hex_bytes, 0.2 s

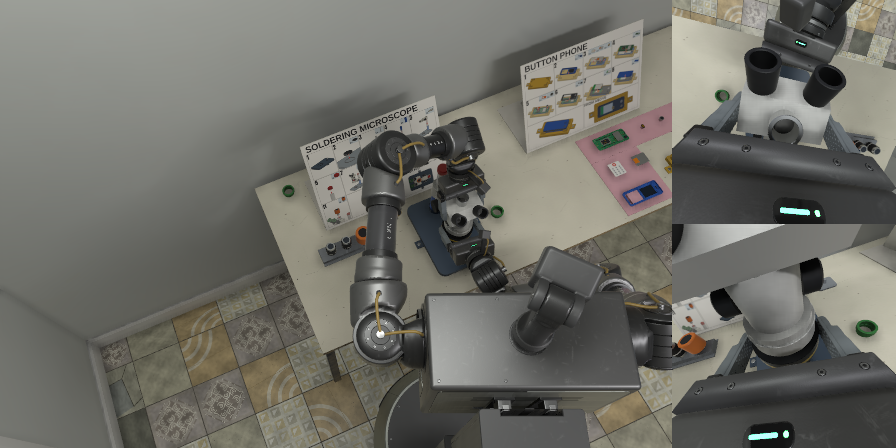R 257 1582 739, -27 38 89, 96 1 28, 87. L 255 1476 746, 12 94 -31, -93 0 -37, 98. Base. Camera 1704, -5 90 43, 100 6 0

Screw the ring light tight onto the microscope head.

80C80380D97080075E3E98008008008008008003B3800800800
